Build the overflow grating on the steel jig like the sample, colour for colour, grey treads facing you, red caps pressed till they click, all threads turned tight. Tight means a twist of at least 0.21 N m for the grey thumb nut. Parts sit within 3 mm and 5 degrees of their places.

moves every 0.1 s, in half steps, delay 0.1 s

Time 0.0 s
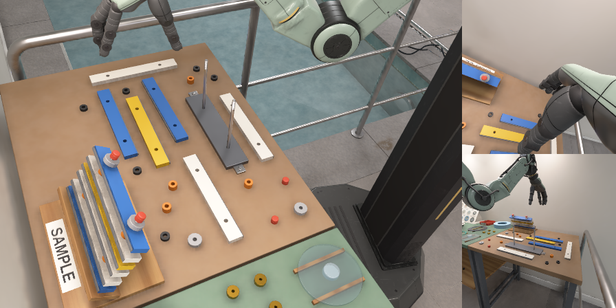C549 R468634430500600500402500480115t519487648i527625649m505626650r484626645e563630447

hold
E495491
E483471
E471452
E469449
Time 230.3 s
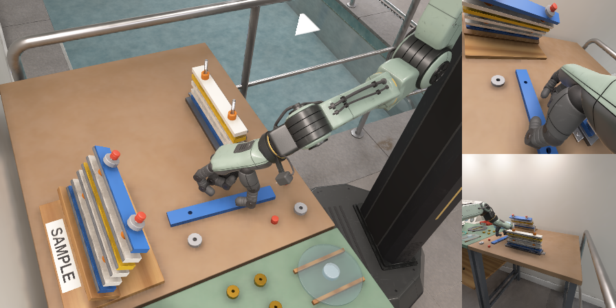C549 R514702390494598482404499528028t522523629i522589631m508552589r486549579e616643447

R496498501504452501500
R498498502504450501500
R496498499504450501500
R496500499504450501500
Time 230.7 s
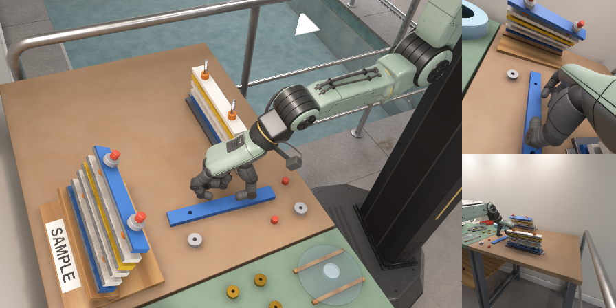C549 R513702390500599484400500495028t522523629i522589631m508552589r486549580e617643449

R498500500504450501500
R498500500504450501500
R498500498504448503500
R498500498504448503500
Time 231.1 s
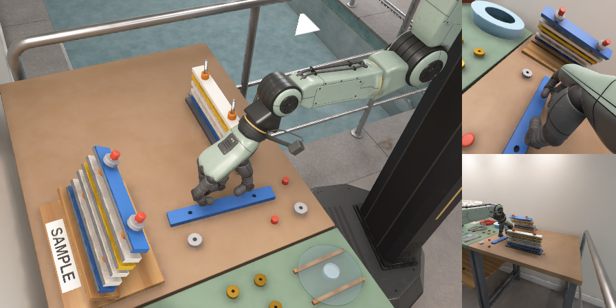C549 R513702390506599489411500453028t522523629i522589631m508552589r486549580e613643448

R500502500504446501500
R498500500504442503500
R498502498503438505500
R498502498503434505500
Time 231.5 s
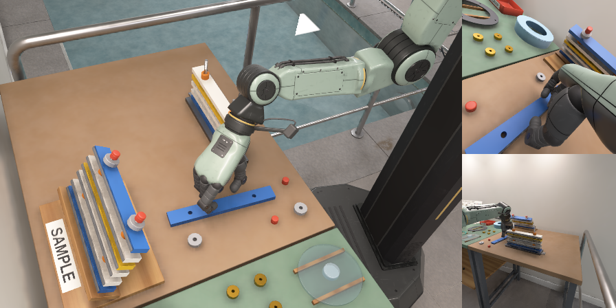C549 R513702390506600495438500421028t522523629i522589631m508552589r486549580e605642447

R498502498503430505500
R498504498503426505500
R496504497501422504500
R496502497501424504500
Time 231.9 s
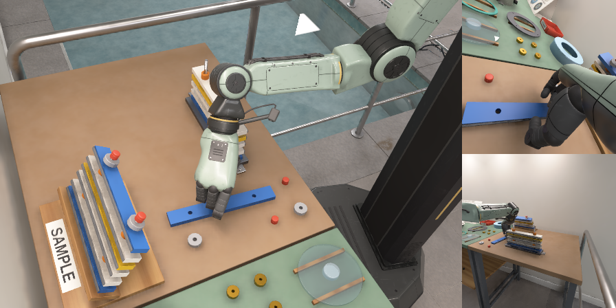C549 R513703389503600499487500401028t522523629i522589631m508552589r486549580e592638444

R498502498501440504500
R500502500500458502500
R500500500500478500500
hold
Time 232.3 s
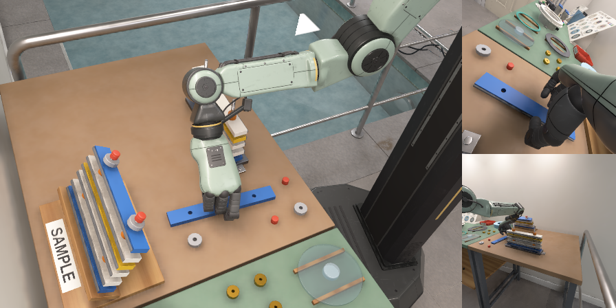C549 R512703389500600500533500406028t522523629i522589631m508552589r486549580e579632440

hold
R502508502
R501516504
R501524504
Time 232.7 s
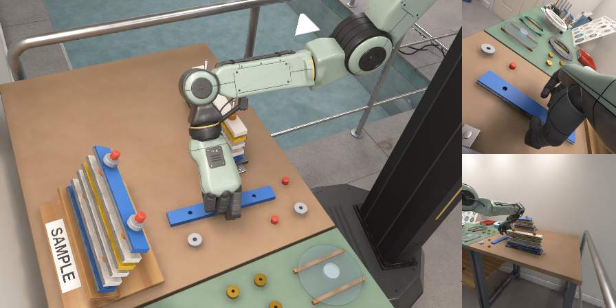C549 R512704389500600500535500406028t522523629i522589631m508552589r486549580e577631439

R502526502
R500522500
R500514500
hold
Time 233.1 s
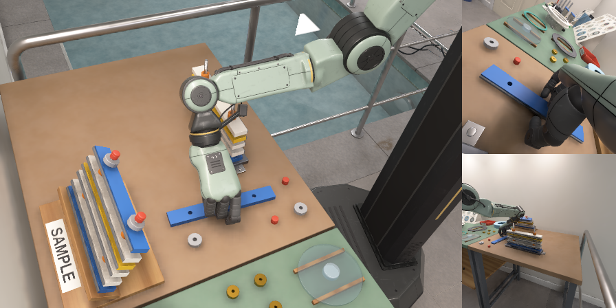C549 R512709389500600500535500406028t522523629i522589630m508552589r486549580e576631439

R500506502
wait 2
Rt500504500i500497501
Rt500505500i500496501
Rt500505500
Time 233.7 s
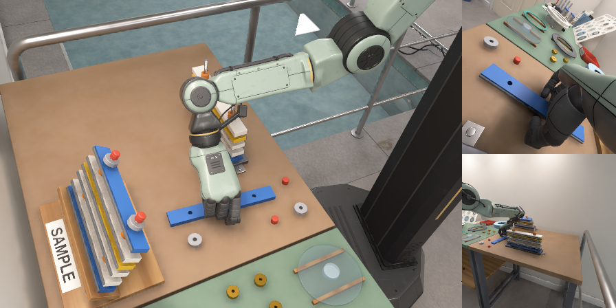C549 R512709389500600499535499406028t522524629i522589630m508552589r486549580e576630439

Rt500504500i500496501
Ri501496501
Rt500502500i501496501
Rt500502500i500496501
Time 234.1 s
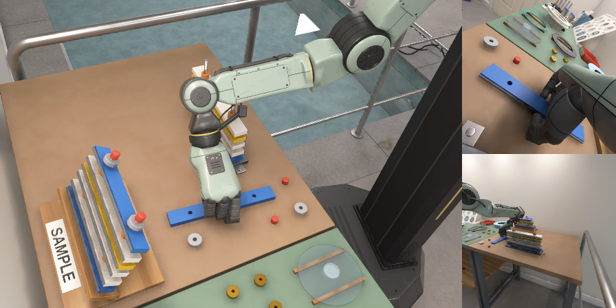C549 R512709389500600500535500406019t522529629i523584630m508552589r486549580e576630439

Rt500501500i500501501
Rt500500499i500499500
Rt500502499i500497500m500500497r500500497
Rt500504499i500495499m500500496
Rr500500496
Rt501505499i501495499m500500496r500500497
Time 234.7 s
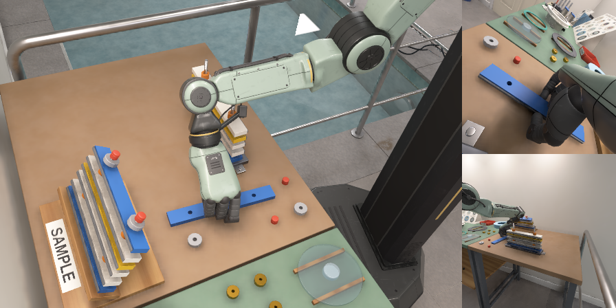C549 R512709389500600500535500406017t522531628i523581629m508552586r486549577e576630439

Rm500500496r500500497
Rm500500496r500500497
Rt500505499m500500496r500501497
hold
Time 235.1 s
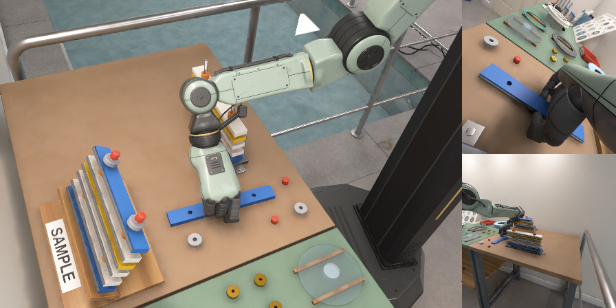C549 R512709389500600500535500406016t523531628i523581629m508552582r486549574e576630439

R502498502i500494499m500500496r500501497
R500488502502502500500
R496468507500508500500m500501498r500501497
R493442517500518500500
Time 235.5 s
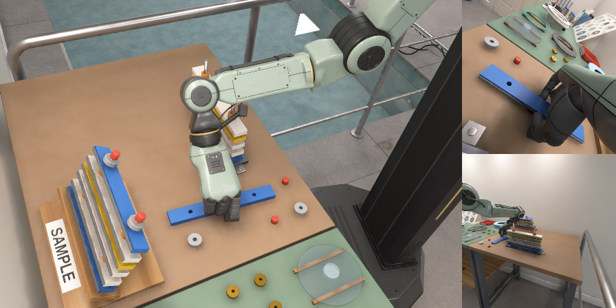C549 R512708390500600500535501406016t522531629i523581630m508552577r486550570e577631439

R486422530500530500500
R481412541500540500500
R479410551500546500500
R477408561500552498500
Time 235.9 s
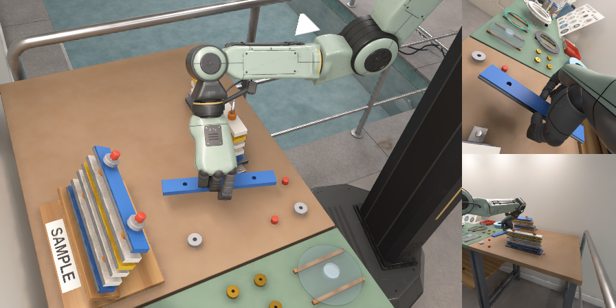C549 R509693396499600500514500401017t522531629i523581630m508553576r486551568e584635444

R478408569500556498500
R482412578500560500500
R488422589500562500500
R494434599500566498500
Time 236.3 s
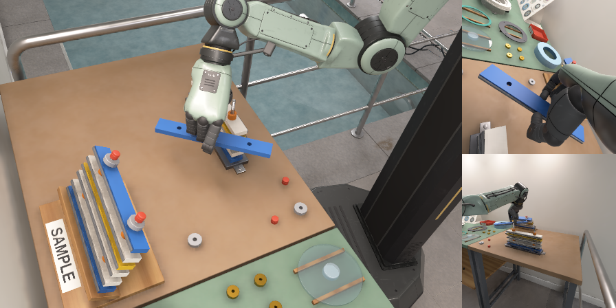C549 R505673411499600500472500404017t522531629i523581630m508553576r486551568e591638450

R501450606500568498500
R508468610502570498500
R515486605502566498500
R519502589502554500500
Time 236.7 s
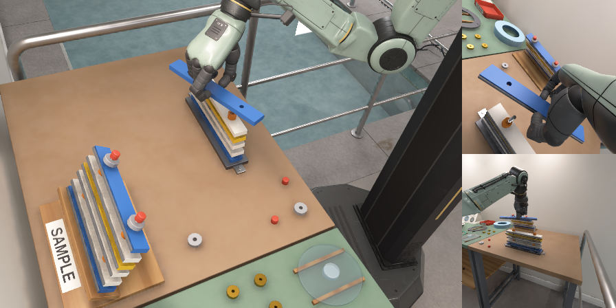C549 R505661433500600499428500430017t522531629i523580630m508553576r486551568e601641454

R515512566502540500500
R509514536502524500500
R503510515502510500500
R499506504
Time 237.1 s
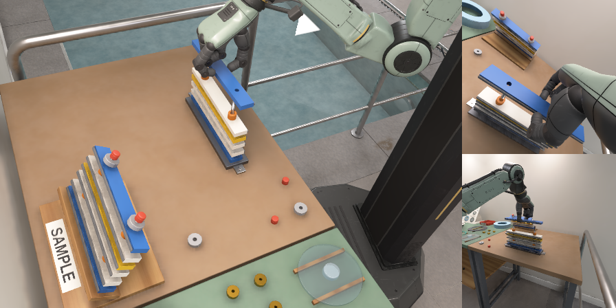C549 R508663448500600499410499456017t522531629i523580630m508553576r486551568e610643455

R500502500502500498500
R500500500
hold
hold
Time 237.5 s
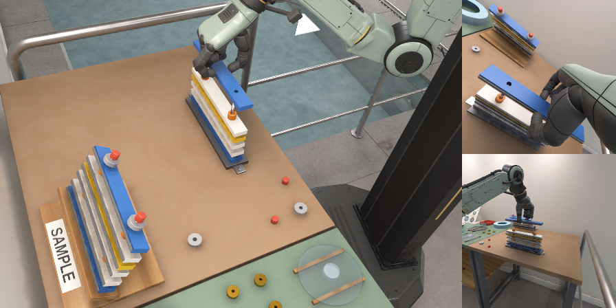C549 R508663449500600500410500457017t522531629i523580630m508553576r486551568e610643455

R500502500
R498506500
R498510500
R500510500500502500500
R500512500
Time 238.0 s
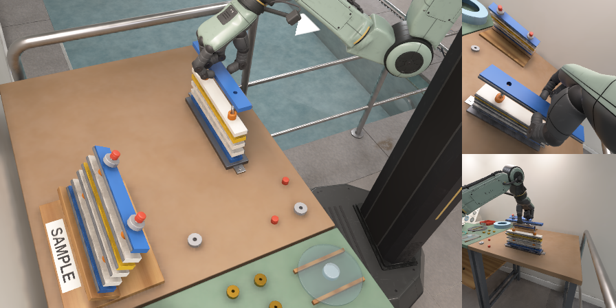C549 R508665449500600500410500457017t522531629i523580630m508553576r486551568e610643455

R500512500
R500512500
R500510500
R500508500
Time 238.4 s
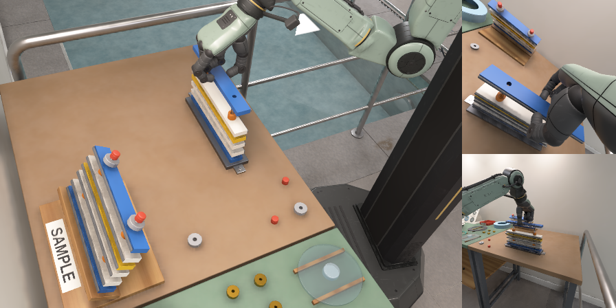C549 R508667449500600500409500458017t522531629i523580630m508553576r486551568e611643455

R502506500
hold
hold
hold
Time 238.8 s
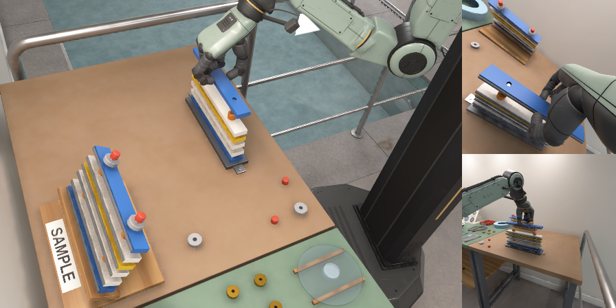C549 R508669449500600500409500458017t522531629i523580630m508553576r486551568e612643455

R500506500
R500512500
R500520500
R500522500
R500520500
